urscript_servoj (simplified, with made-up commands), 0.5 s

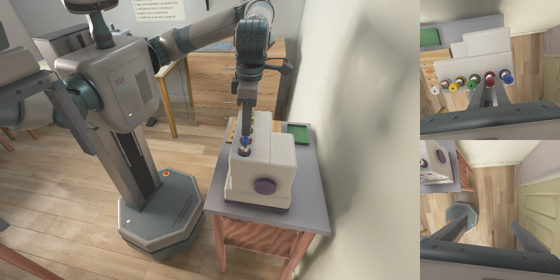R joints -3 123 30 107 -50 102 -149, 404 -447 472, 0 0 -100, 0 -100 0, 128. L joints 110 13 -93 92 -71 91 -89, 571 -24 298, 0 0 -100, 22 -98 0, 24. Torso joints 624. Base. Camera 710 -507 693, -37 66 -66, 90 43 -7
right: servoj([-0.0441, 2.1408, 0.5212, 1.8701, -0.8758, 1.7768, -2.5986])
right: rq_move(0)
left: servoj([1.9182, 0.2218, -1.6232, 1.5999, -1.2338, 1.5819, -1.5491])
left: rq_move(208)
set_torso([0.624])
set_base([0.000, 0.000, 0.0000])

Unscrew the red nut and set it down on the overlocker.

right: servoj([-0.0443, 2.1417, 0.5217, 1.8693, -0.8750, 1.7771, -2.5988])
left: servoj([2.0231, 0.2092, -1.7697, 1.6008, -1.1339, 1.4665, -0.4416])
left: rq_move(216)
set_base([0.000, 0.000, 0.0001])
